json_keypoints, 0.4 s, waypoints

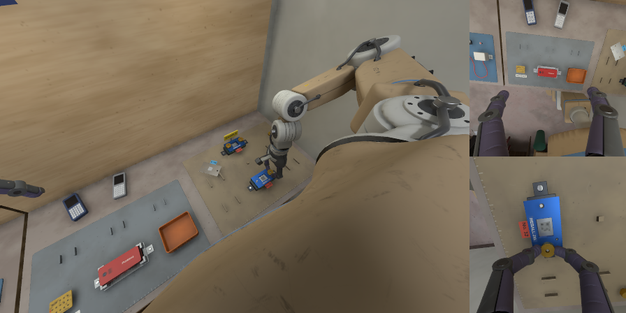R 212 -375 45, 0 0 -100, 95 -31 0, 17, tips 0 -17 145, 0 16 145. L 358 198 373, 0 0 -100, 0 -100 0, 126, tips 0 75 146, 0 -74 147. Base. Head -42 54. Camera 71 -50 605, 43 -39 -82, -67 -75 0
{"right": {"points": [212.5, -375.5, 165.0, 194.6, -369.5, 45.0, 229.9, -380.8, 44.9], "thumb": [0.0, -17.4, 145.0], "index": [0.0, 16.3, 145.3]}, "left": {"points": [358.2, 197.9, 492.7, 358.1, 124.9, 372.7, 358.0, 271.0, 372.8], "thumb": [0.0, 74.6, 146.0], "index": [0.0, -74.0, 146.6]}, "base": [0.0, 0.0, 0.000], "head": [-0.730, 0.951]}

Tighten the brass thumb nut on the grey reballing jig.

{"right": {"points": [212.2, -375.3, 165.6, 190.6, -367.9, 45.7, 233.3, -382.0, 45.5], "thumb": [0.0, -22.5, 145.2], "index": [0.0, 21.0, 145.5]}, "left": {"points": [358.3, 197.5, 492.7, 358.1, 124.6, 372.6, 358.0, 270.7, 372.8]}, "base": [0.1, 0.1, 0.000], "head": [-0.728, 0.950]}
